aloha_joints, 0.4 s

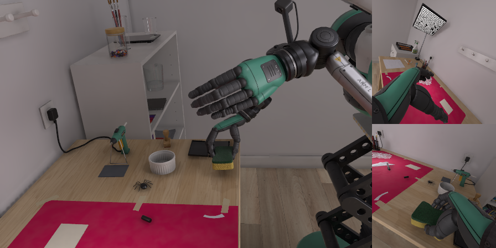R joints 78 40 -92 115 22 -53 98, 506 30 812, 10 43 -90, 99 8 15, 46, tips 16 15 124, 21 77 125, 4 75 126, -13 72 122, -28 72 109. L joints 16 68 21 141 28 -86 120, 504 363 1140, 87 -21 -44, -30 -94 -14, 96, tips 15 12 123, 21 -106 124, 4 -106 125, -13 -107 122, -28 -104 102. Torso joints 198. Camera 444 953 1341, 17 -90 -41, -99 -15 -8
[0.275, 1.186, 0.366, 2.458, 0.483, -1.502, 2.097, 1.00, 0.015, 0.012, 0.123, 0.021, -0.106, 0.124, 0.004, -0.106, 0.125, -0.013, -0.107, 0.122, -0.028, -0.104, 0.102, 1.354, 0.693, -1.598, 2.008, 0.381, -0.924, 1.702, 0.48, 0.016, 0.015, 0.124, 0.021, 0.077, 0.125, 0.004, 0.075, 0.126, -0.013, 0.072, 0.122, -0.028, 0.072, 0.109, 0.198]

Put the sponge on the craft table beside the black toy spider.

[0.275, 1.185, 0.366, 2.457, 0.483, -1.501, 2.097, 1.00, 0.015, 0.012, 0.123, 0.021, -0.106, 0.124, 0.004, -0.106, 0.125, -0.013, -0.107, 0.122, -0.028, -0.104, 0.102, 1.357, 0.665, -1.593, 1.979, 0.388, -0.931, 1.702, 0.33, 0.015, 0.020, 0.124, 0.021, 0.075, 0.126, 0.004, 0.074, 0.125, -0.013, 0.070, 0.121, -0.027, 0.072, 0.109, 0.198]
